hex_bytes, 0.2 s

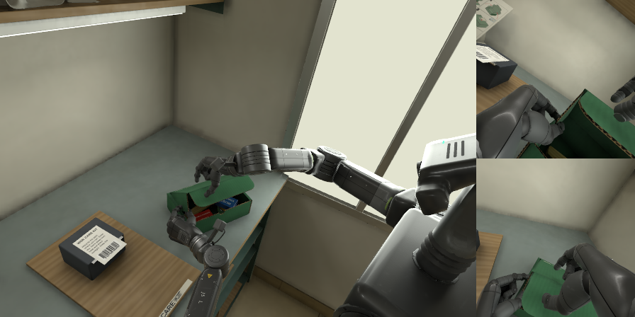R -26 583 650, -31 95 -5, -56 -14 82, 30, tips 15 16 124, 15 78 125, 6 43 74, -10 40 66, -22 39 59. L -80 683 643, -10 21 97, 98 19 5, 0, tips 16 -39 124, 16 -55 125, 7 -45 63, -10 -43 56, -22 -42 50. Base. Camera 1621, 8 58 81, 99 -14 0

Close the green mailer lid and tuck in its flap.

7FF7F78877007F37A8B088008008008008008008008008008008008008008008008007FE7FC800800800FFF800800800800800800800800800800800800800800800800800800
